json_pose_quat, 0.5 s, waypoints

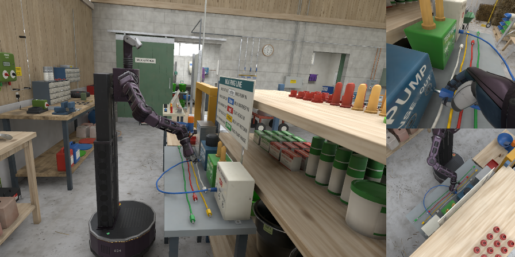R 501 -394 909, 53 18 -83, -7 -96 -26, 14, tips 12 26 104, 19 52 106, 5 53 106, -9 36 47, -18 35 43. Base. Camera 296 -1679 1431, 13 96 -24, 99 -12 6
{"arm": {"position": [0.501, -0.394, 0.909], "rotation": [0.116, -0.954, 0.069, -0.268], "gripper": 0.014, "thumb": [0.012, 0.026, 0.104], "index": [0.019, 0.052, 0.106], "middle": [0.005, 0.053, 0.106], "ring": [-0.009, 0.036, 0.047], "little": [-0.018, 0.035, 0.043]}, "base": [0.000, 0.000, 0.000]}

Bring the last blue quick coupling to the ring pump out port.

{"arm": {"position": [0.516, -0.392, 0.911], "rotation": [0.113, -0.954, 0.067, -0.269], "gripper": 0.000, "thumb": [0.014, 0.042, 0.099], "index": [0.018, 0.042, 0.102], "middle": [0.005, 0.045, 0.102]}}
